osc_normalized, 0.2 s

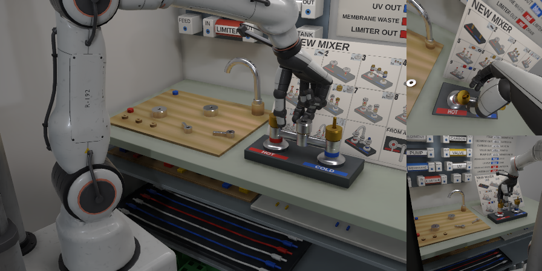R 590 -80 114, -17 3 -99, 98 -10 -17, 44, tips 20 34 177, 34 99 178, 9 100 178, -14 57 94, -30 55 85. Base. Camera -274 -738 587, 59 68 -43, 74 -67 -4

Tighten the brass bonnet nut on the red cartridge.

[-0.088, 0.109, 0.002, 0.000, 0.000, 0.000, 0.35, 0.000, 0.000, 0.000, 0.000, 0.000, 0.000, 0.000, 0.000, 0.000, 0.000, 0.000, 0.000, 0.000, 0.000, 0.000, 0.000, 0.000, 0.000]
